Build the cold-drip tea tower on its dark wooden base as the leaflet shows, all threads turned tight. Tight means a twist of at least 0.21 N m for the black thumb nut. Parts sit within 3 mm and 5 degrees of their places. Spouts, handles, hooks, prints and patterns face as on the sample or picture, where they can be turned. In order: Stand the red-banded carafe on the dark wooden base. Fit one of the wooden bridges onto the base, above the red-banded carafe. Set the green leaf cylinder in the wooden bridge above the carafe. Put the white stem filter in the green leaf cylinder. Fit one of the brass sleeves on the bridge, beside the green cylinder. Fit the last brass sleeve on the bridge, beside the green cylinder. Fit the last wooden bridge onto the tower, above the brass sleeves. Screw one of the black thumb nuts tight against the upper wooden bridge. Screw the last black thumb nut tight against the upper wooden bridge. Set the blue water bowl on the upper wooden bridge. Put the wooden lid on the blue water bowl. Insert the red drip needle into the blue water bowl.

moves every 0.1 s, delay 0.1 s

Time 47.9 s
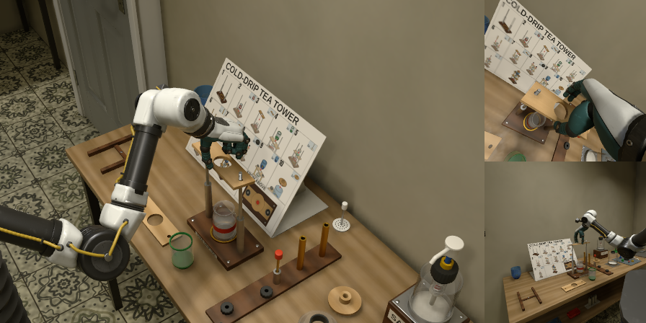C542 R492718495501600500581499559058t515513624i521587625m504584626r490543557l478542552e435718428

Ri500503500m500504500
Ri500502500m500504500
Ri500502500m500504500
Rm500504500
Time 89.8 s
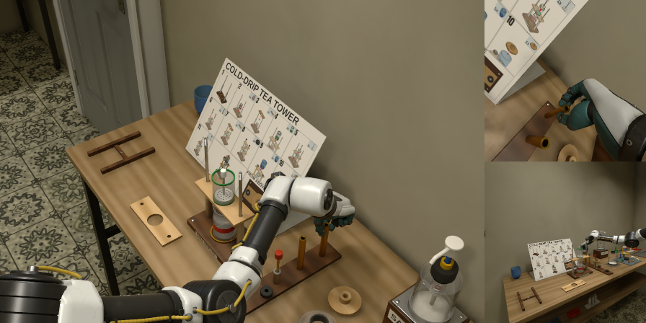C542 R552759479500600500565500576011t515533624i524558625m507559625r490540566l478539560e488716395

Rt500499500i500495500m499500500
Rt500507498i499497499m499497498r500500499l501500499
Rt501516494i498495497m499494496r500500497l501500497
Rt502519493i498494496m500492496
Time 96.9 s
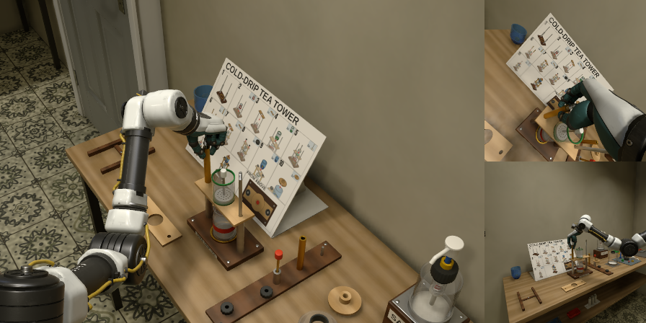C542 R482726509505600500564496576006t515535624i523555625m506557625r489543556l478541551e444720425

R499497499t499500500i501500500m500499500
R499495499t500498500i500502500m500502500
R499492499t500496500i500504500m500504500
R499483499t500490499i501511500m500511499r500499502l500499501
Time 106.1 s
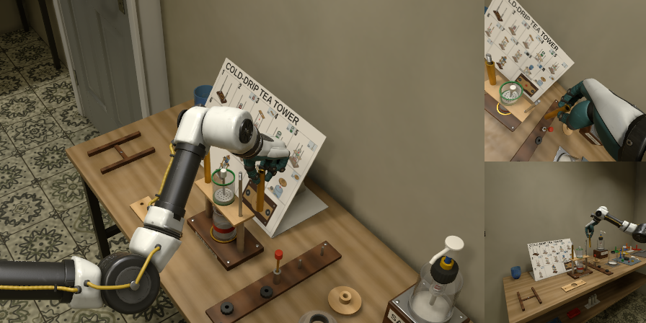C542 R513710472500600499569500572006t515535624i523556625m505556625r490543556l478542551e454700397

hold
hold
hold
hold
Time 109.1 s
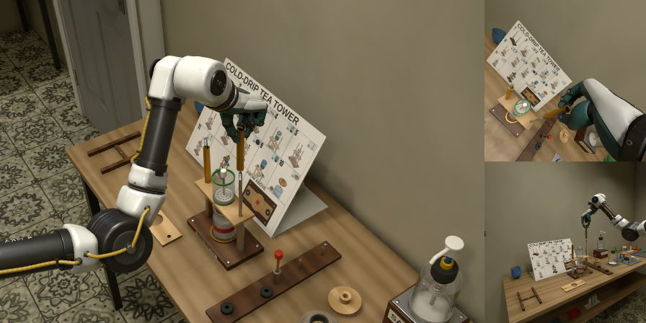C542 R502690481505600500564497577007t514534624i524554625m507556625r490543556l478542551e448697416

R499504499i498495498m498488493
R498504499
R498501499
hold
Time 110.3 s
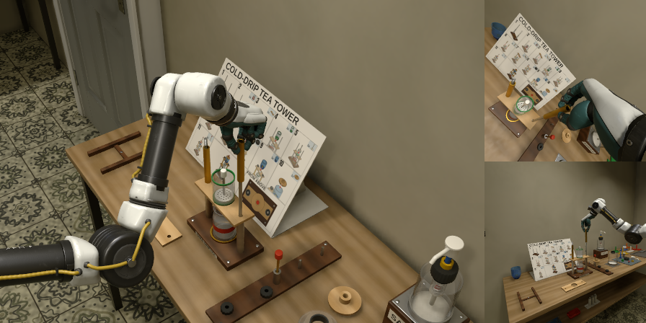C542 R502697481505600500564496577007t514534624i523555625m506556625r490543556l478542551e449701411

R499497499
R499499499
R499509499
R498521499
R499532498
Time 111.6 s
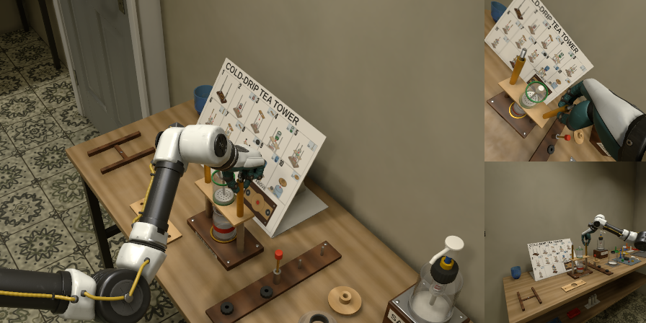C542 R502726480506600500564496577008t516533624i524556625m508556625r490543556l478542551e447712398

hold
R498498499
hold
hold
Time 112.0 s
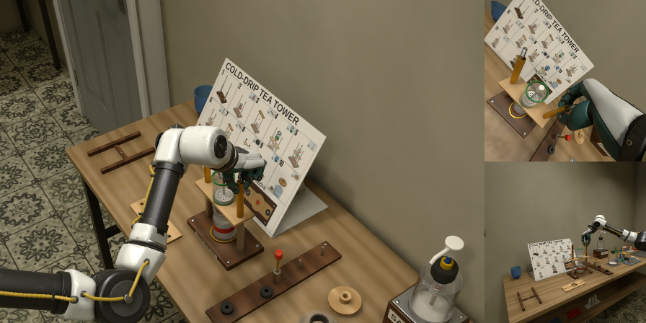C542 R502726480506600500564496577008t516533624i524556625m508556625r490543556l478542551e448712398

R498499500
R498500500
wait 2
R498499500t500510497i499497499m498493497
R498498500t500499500i500499500m500499500
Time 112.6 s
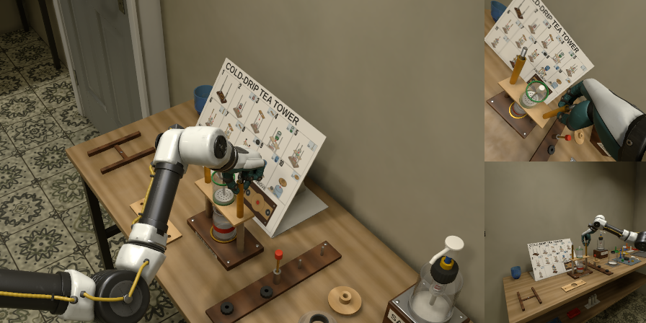C542 R502726480506600500564496577008t516533624i524556625m508556625r490543556l478542551e447712398

R498496499t500498500i500502500m500502500
R499493499t500496500i500504500m501504500
R499483499t500490500i501514500m501513499r500499502l500499501
R498473499t500478500i500521500m501524499r500497503l501497503
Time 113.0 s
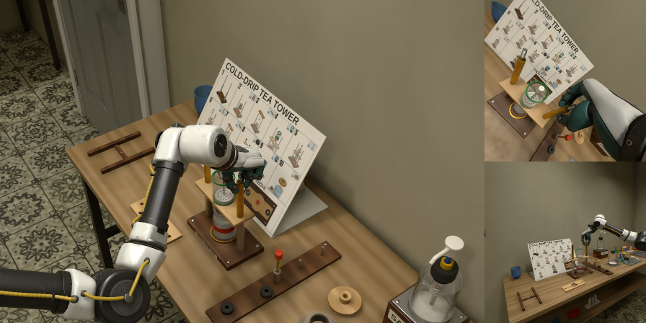C542 R502724481505600500564497577017t516528624i524561625m508561625r490543556l478542551e448711399

R496466500t499472500i500527500m499526500r500498506l500499504
R492467501500501500500t499480500i499523500m498523500r500499504l500499503
R482477504500502500500r500500503l501499506
R471491506500503500500m499506500r500500502
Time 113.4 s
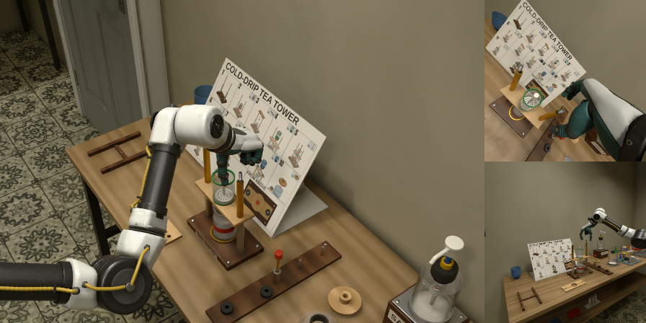C542 R499712481505600500565496576072t515503624i524589626m507590625r490541561l478540555e448708403

R459506508500505500500r500500502
R450516510500506500500r500500502
R447524511500506501500r500500502
R449527511501506501500r500500502
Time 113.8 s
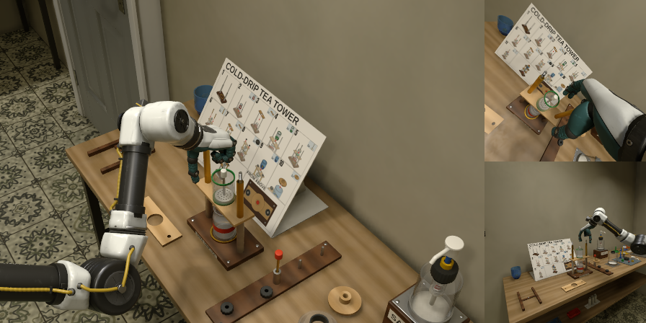C542 R478719486505600500571496570074t515502624i523591626m507591625r490540564l479539559e438719408

R455531514501506501500r500500502
R460536518501505501500
R465540521500504502500
R468543522500504502500
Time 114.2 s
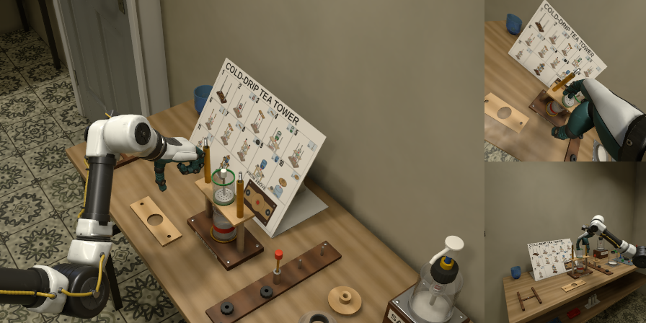C542 R464733492503600501576497565074t515502624i523591625m507591625r490540566l479539559e420731415

R472543522500503501500
R474545522500503500500
R476547521500503500500
R477548520500503501500
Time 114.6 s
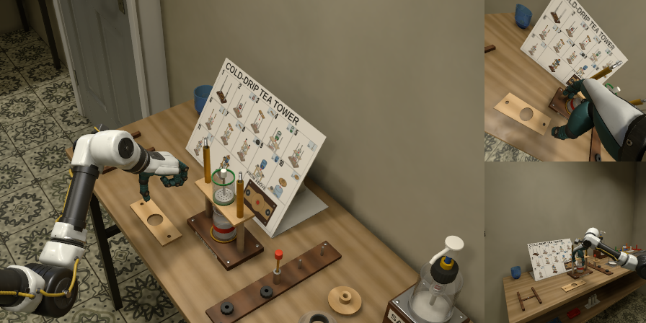C542 R453752502502600501579498561074t515502624i523591625m507591625r490540566l479539559e404737419

R481549516
R485548512501502500500
R491540506501501500500
R495528502
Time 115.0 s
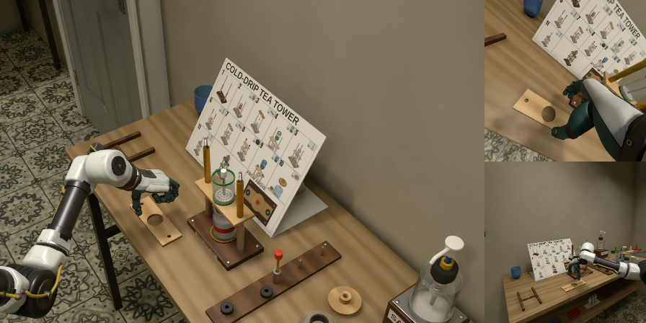C542 R447772507501600501580499559074t515502624i523591625m507591625r490540566l479539559e396739419

R498514500
R499504499
hold
hold
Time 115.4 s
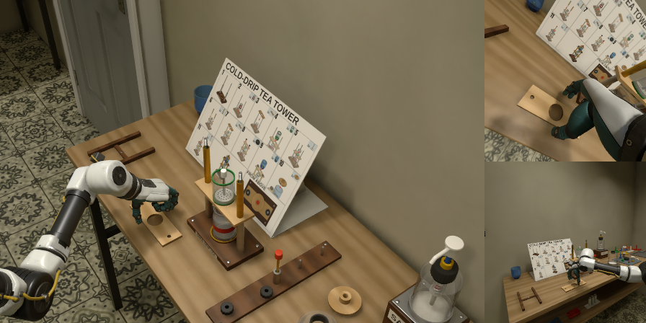C542 R447776507501600501580498560074t515502624i523591625m507591625r490540566l479539559e395740419

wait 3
R498503500t500503500i500499500m500499500
R497508501t501509500i500496500m500495500r500500499l500501499
R497512501t500503500i500499500m500498500r500499500l500501500
R499511500t500510500i500495500m500494500r500500498l500501499
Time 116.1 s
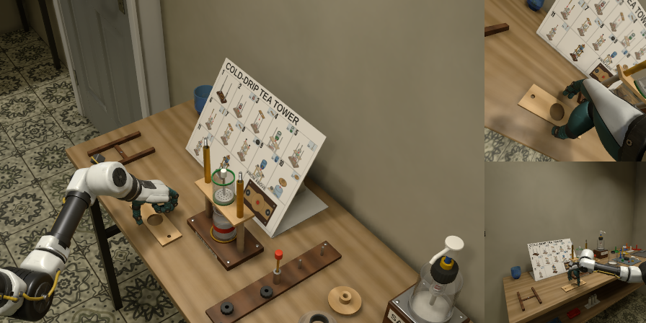C542 R447778508501600501580499560067t515507624i523589625m507589625r490540565l479539559e395740419

R499510499t500498500i500499500m500499500r500500501l500500501
R499509499
R499505499t500495500m500502500
hold
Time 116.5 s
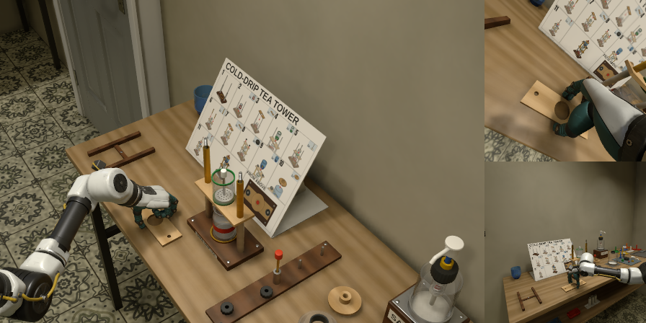C542 R447782508501600501580498560064t515508624i523587626m506587625r490540566l479539559e395740419

Rt500497500
R498503498499500500500t500496500
hold
R498502498
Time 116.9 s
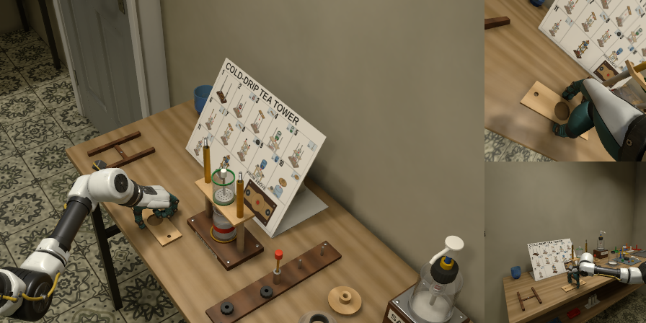C542 R447783508501600501580499560065t515508624i523587625m507588625r490540566l479539560e395739419

Rt500503500i500496500m500495500
Rt500504500
Ri500496500m500495500
Rt500505500i500495500m500495500
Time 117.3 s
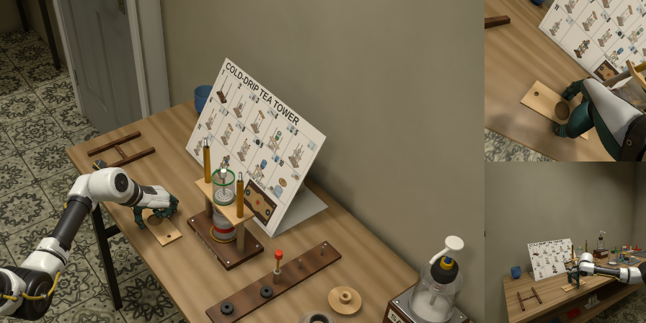C542 R447783508500600500580499560061t515508624i523584625m506584625r490540566l479539560e395739419

R499502499t500505500m500495500
Ri500495500m500495500
Rt500501500i500495500m500495500
Ri500495500m500501500
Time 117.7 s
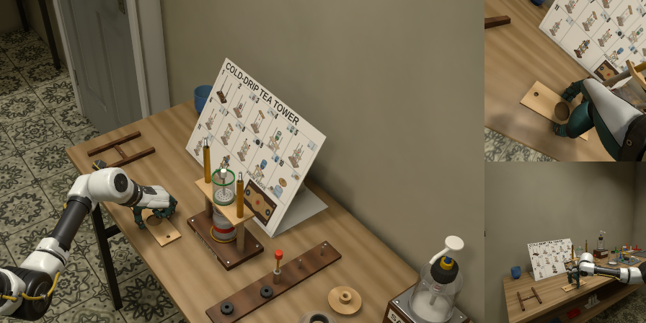C542 R447783508501600501580499560056t515508624i523579626m506579625r490540566l479539560e395739419

Ri500499500
Rt501506500i500499500m500499500r500500499
Rt501511500i500497500m500495500r500500497l500500498
Rt501514499i500495499m500493499l501500497
Rm500495499r500500497
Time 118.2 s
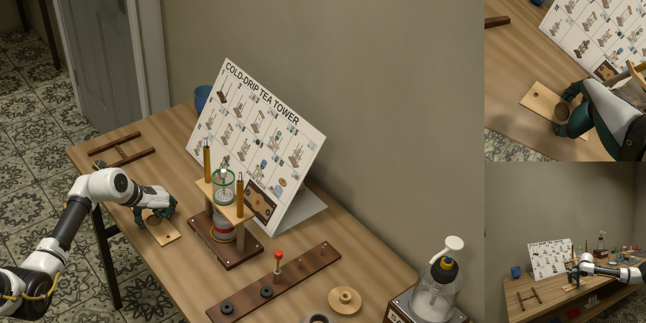C542 R447783508501600501580499560055t515509624i524579626m507579625r490540564l479539559e395740419

Rt501514499i500494499m500494499r500500497l501501497
Rr500500497
Rr500500497l500500498
Rr500500497l500500498
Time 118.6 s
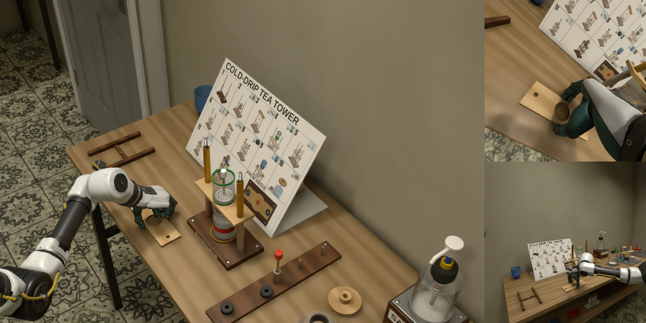C542 R447783508501600500580499560054t515509624i524578625m507578625r490540561l479540555e395740419

hold
Rr500501497l500501498
hold
R499501499t501512500l500501498
R499500499t501511500i499495500m499495499r499501499
R499499499i499496500
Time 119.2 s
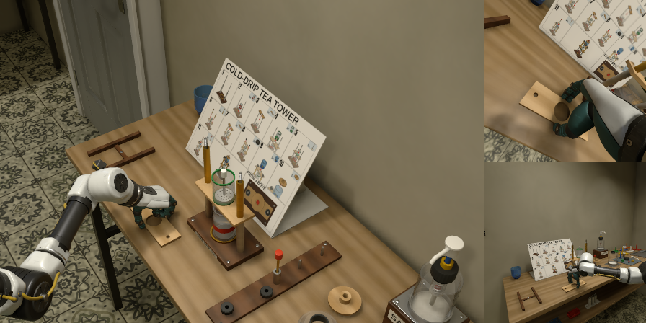C542 R447783508501600500580499560054t515509624i524578625m506578625r490541557l478541552e395739419

R499497499r499501499
R499495499t501510499m500496499r500502499
R499492499
R499485499t500509499r500501500
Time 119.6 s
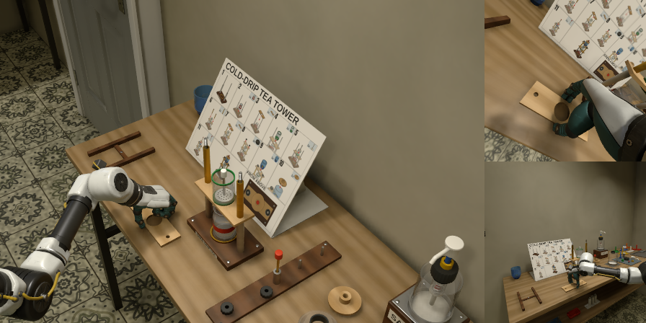C542 R447782508501600500580499560054t515509624i523578626m506578625r490543556l478541551e395740419

R499478499
R500469500
R501462499t500509500
R505452498501500500500r500500501
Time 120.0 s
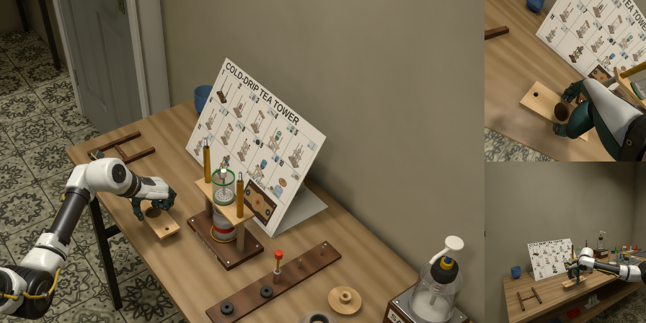C542 R447768507501600501580499560054t515509624i523578626m506578625r490543556l478541551e396739420

R508445496
R510441494501500501500l500500501
R510441491501499501500
R510441490501499501500
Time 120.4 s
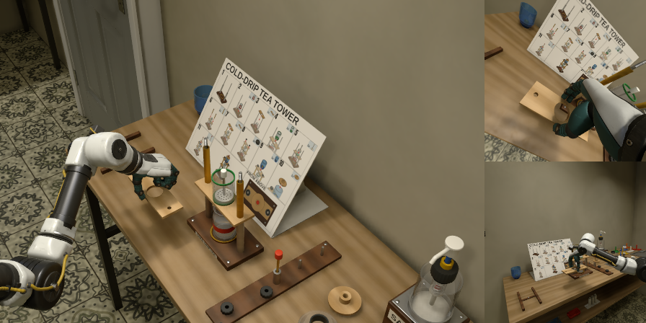C542 R451748506500600502580498560054t515509624i523578626m506578625r490543557l478541552e402735423

R510442490501499501500
R514443491502499501500
R518443492503500501500
R521445492503501502500
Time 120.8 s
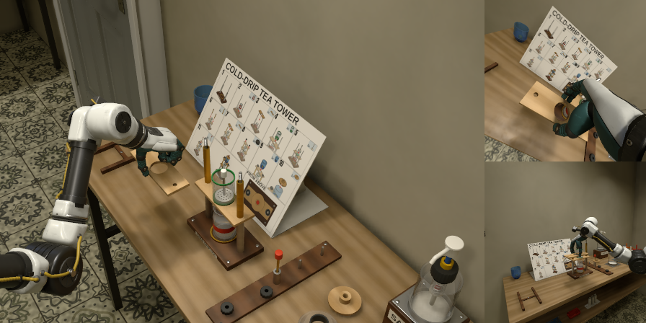C542 R457725502499600505580498561054t515509624i523578626m506578625r490543557l478541552e412727427

R524446493503501501500
R530448493502501500500
R534454493
R542463491498501499500
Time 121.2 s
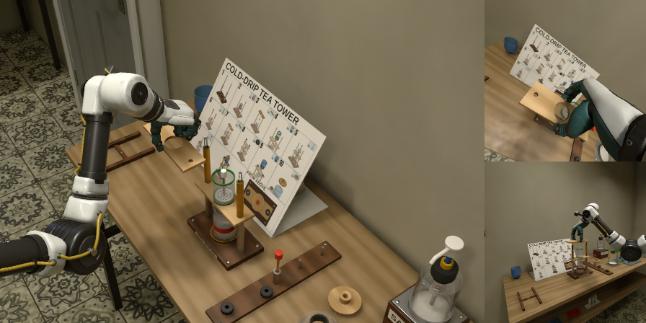C542 R471704499498600508580497560054t515509624i523578626m506578625r490543557l478541552e424714431

R548472488496501498500
R550483484496501498500
R545493481496502498500
R535507482497502498500t499509499
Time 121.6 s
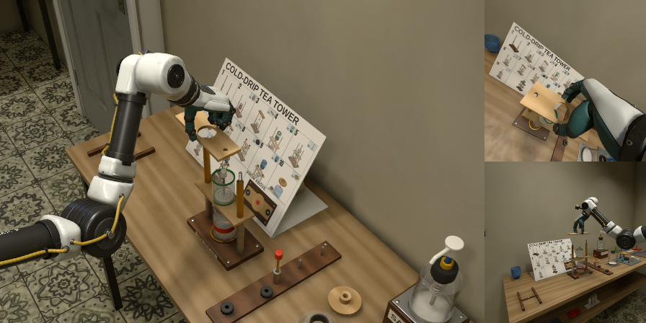C542 R490698494499600502581499558054t515509624i523578626m506578625r490543557l478541552e435703430

R522518487
R510524492
R502522497
R499514499500500499500
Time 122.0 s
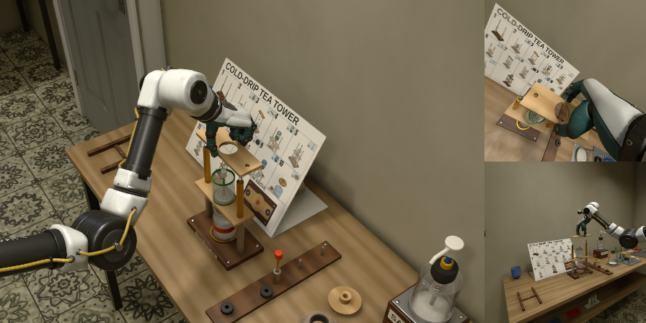C542 R496707490501600501582499558054t514509624i523578626m506578625r490543557l478541552e438707423

hold
hold
hold
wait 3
R494499505500501500500
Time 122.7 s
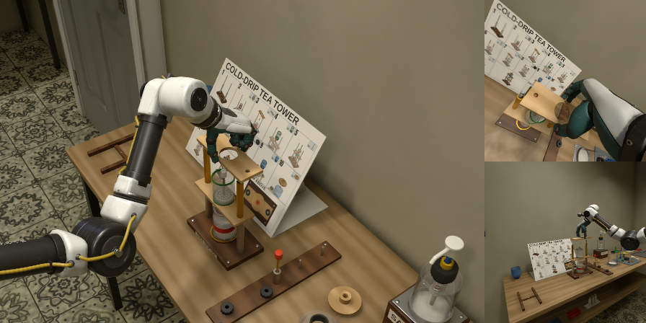C542 R496709490501600501582499558054t514509624i523578626m506578625r490543557l478541552e438708422

R490500510
R488502512t501509500
R491503510
R494504505500501500500
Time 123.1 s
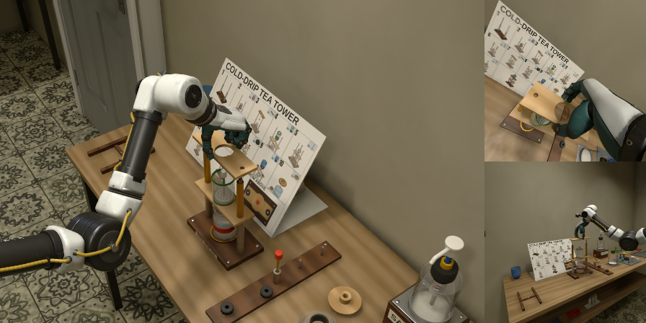C542 R493710495501600501582499557054t514509624i523578626m506578625r490543557l478541552e435708426

R497504501
R499505499
R499505499
hold
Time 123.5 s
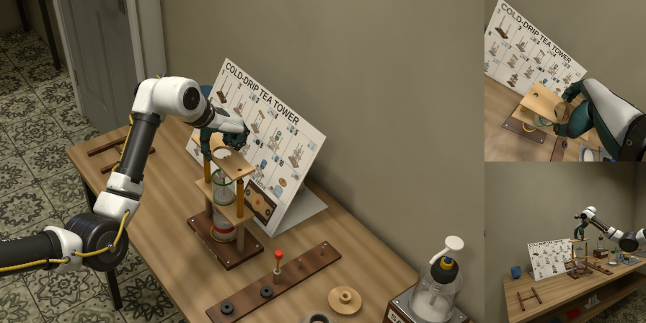C542 R493713495501600501583499556054t514509624i523578626m506578625r490543557l478541552e434710426

hold
hold
hold
R499504499
R499509498
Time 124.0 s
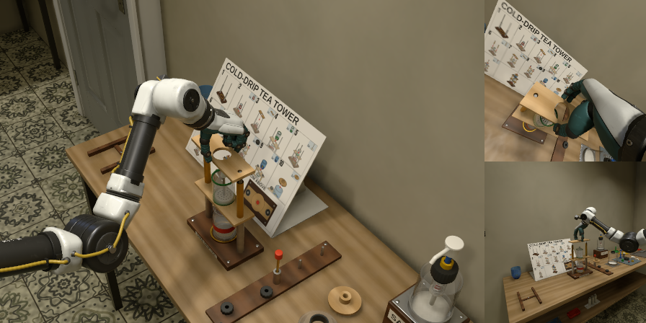C542 R492714495501600501583499556054t514509624i523578626m506578625r490543557l478541552e434710426

R499511498
R499507499
R498503500
hold
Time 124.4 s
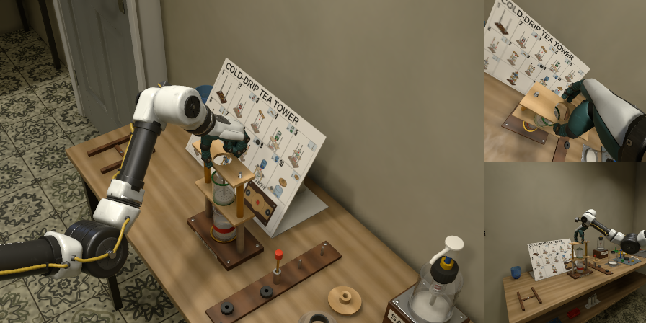C542 R493718495501600501583499556054t514509624i523578626m506578625r490543557l478541552e434712424

R498498499
hold
hold
R499500499
R499502499t502509500
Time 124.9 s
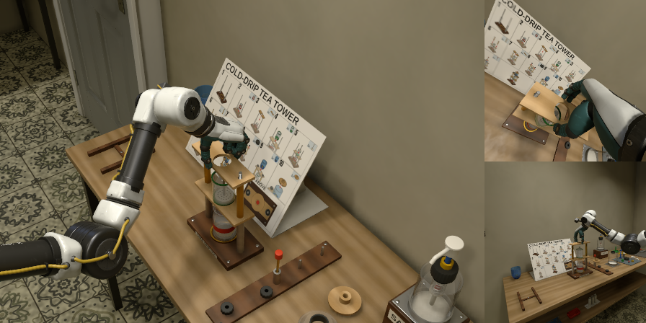C542 R492718495501600501583499556054t514509624i523578626m506578625r490543557l478541552e433712424

R499502499
hold
hold
R498498499t501505500i500498500m500498500
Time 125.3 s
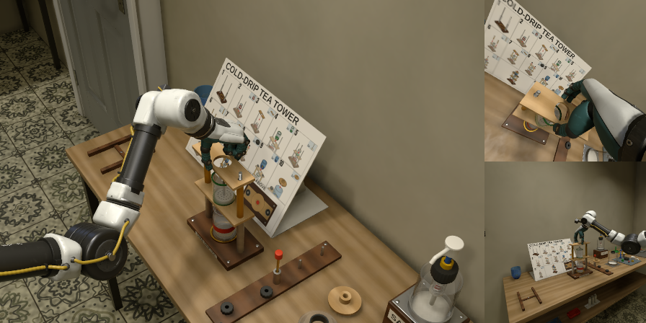C542 R492719495501600501583499556055t515509624i524579626m506579625r490543557l478541552e433713424

R498496499t499500500i500499500m500499500
R498495499t500498500i500502500m500502500
R499492499t500496500i500504500m500504500
R499487499t501493500i500511500m500510500r500500502l500500502
R499484499t501496500i500509500r500498504l500499504
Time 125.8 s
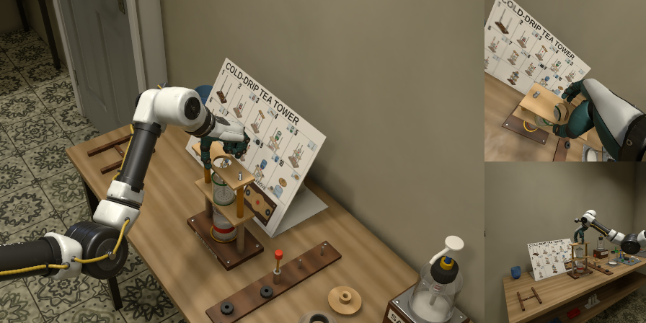C542 R493717495501600501583499556063t514505624i524583626m506583625r490543558l478541553e434711425

R498488499t500499500r500500504
Rt500502500i500501500m500501500r500498505l501498504
Rr500499504
Rl501499503
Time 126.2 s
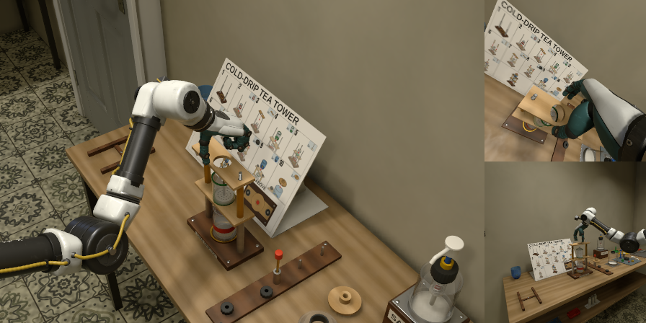C542 R492714495501600501583499556069t515504624i524589626m506588625r490541564l478539557e434710425

R499497498t500505500i500496500m500495500r500499503
R503495492501504500500t500505500i500492500
R507493483501509500500t500505500i500497500m500495500r500500501
R512491473501515500500t500505500i500497500m500495500
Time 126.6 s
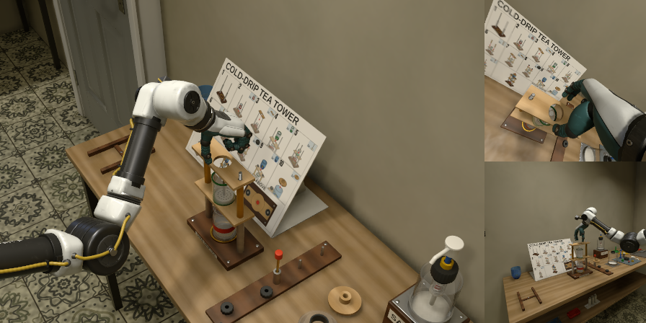C542 R494714492501600501586499551059t515509624i524583626m506584625r490540566l479539559e435710424

R514490467501518500500t500501500i500500499m500499500
R514493464501520500500t500504500i500497500m500498500r500500499l500500499
R512498463501520500500t500502500r500500501l500500501
R510505463501520500500t500504500m500497499r500500499l501500500
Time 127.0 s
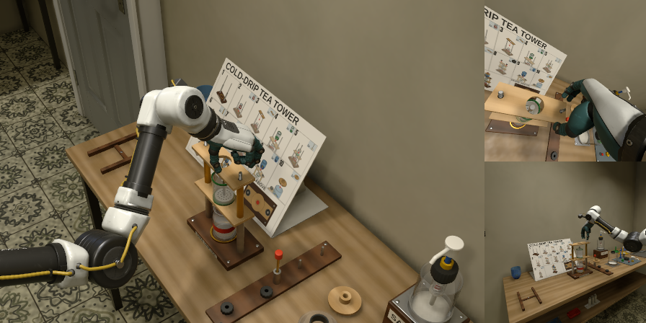C542 R500712478501600503596498527054t515513624i524581626m506581626r490540566l478539559e441711415

R509512465501520500500t500499500m500499500r500500501l500500501
R510519469502520501500t500501500
R511524472502520501500t500499500
R512529474502520501500
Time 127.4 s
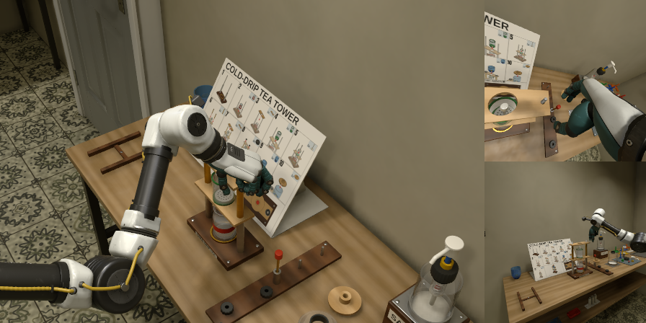C542 R505719465502600505600498498052t515513624i524581626m506580625r490540567l478539560e445713403

R513532476502520501500
R515535478502520501500
R515535479503520501500
R515538478504520501500
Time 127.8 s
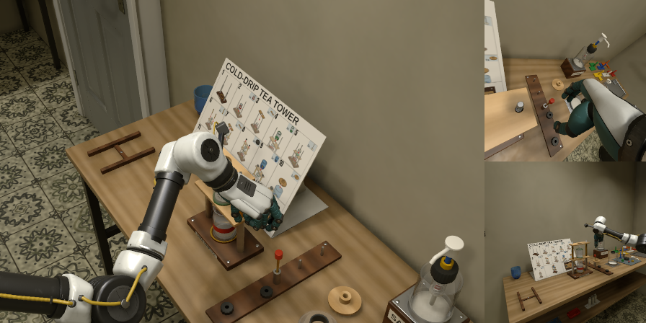C542 R511734457502600508595501470053t515513624i524581626m506580625r490540567l478539560e445715396

R515540478504520501500
R513543481503520500500
R509545486502519499500
R502548494500516497500
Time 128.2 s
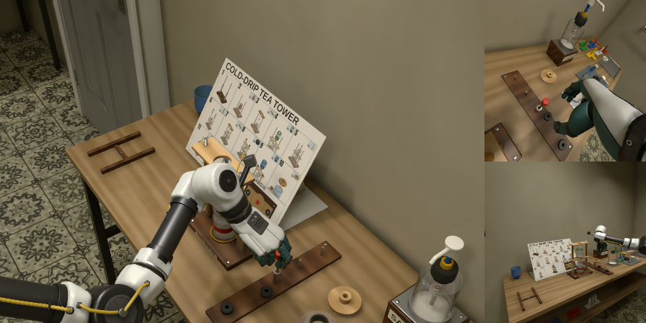C542 R517752449504599512583503445053t515513624i524581626m506580625r490540567l478539560e443719395

R496551500499512497500
R494543503499506498500
R497529502499502499500
R499514500
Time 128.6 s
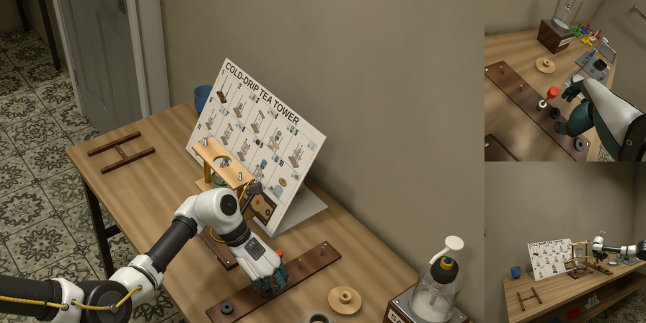C542 R517770449508599510577501436053t515513624i524581626m506580625r490540567l478539560e436724402

hold
hold
hold
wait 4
R499506499t500502500i500499500m500499500r500500499
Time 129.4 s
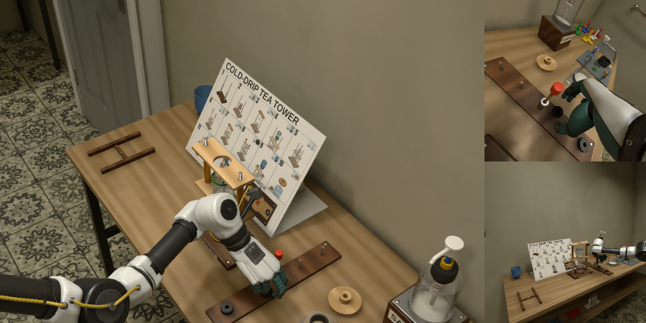C542 R517772449508599510577500436053t515513624i524581626m506580625r490540567l478539560e436724402

R500514499t500507499i500497499m500496499r500500498l501500498
R500518499500500499500t500502500i500499500m500499500r500500499l501500500
R500514499t500506500i500497500m500497500r500500499l501500499
R498508499t500501500i500499500m500499500r500500501l500500501
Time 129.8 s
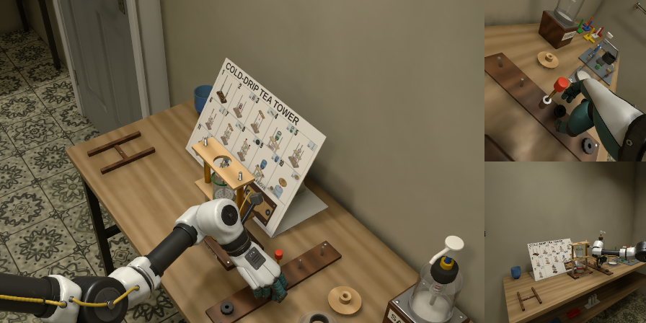C542 R517778449508599510577500436047t515517624i524579625m506578625r490540565l479539559e434725404

Rt500506499i500496499m500497499r500500499l500500499
Rt500498500i500499500m500499500r500500501l500500501
Rm500501500
R499498499t500503501i500495501m500495501l500500501
R499499499t500511500i500488500m500488500
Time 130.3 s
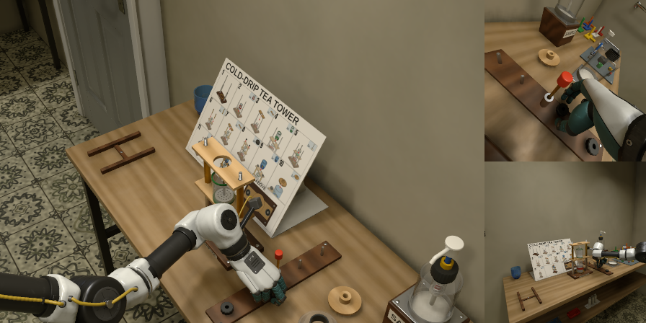C542 R517779449509599510577500436044t515518624i524576625m506576625r490540566l479539560e434725405

R499500500i500487500
Rt500505500i500497500m500495500
Rt500505499i500497499m500498499r500500499l500500499
Rt501513497i499495498m500496498r500500497l501500497
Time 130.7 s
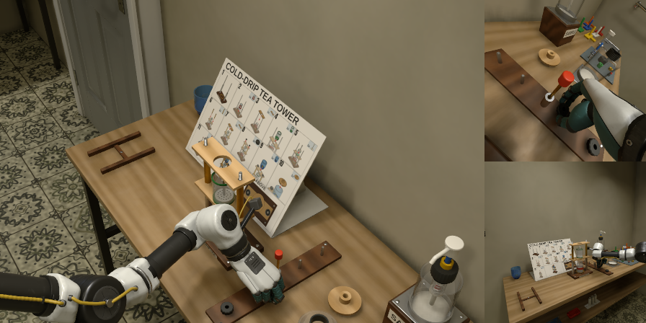C542 R517780450509599510577500436026t515526625i524567626m506566626r490540566l479539560e434725405

Rt502519494i499490497m500492496
Rr500500497
R499496499t501518494i499489497m499490497r500500497l501500497
R499486499r500500497
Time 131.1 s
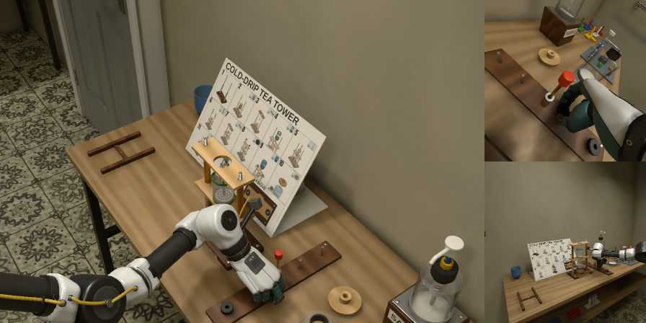C542 R517780450509599510577500436022t516529624i524566625m507566625r490540563l479539557e434725405

R500474497r500500497
R502462493501498501500r500500497l500500498
R503455489501494503500
R502451489501489504500
